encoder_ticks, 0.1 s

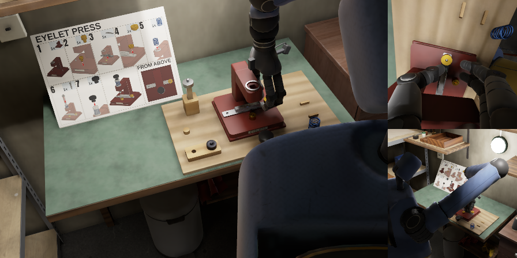R joints 118 4 -118 105 -60 25 -21, 642 128 83, -8 -4 -100, -86 -50 9, 33, tips 0 -28 177, 15 27 178, -15 28 178. Torso joints 638. Base. Camera -296 183 932, 68 13 -72, 9 -99 -9
3394,2089,705,3243,1368,2338,1813,33,0,-28,177,15,27,178,-15,28,178,638,0,0,2048

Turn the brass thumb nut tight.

3389,2089,701,3239,1369,2334,1808,33,0,-28,177,15,27,178,-15,27,179,638,0,0,2048
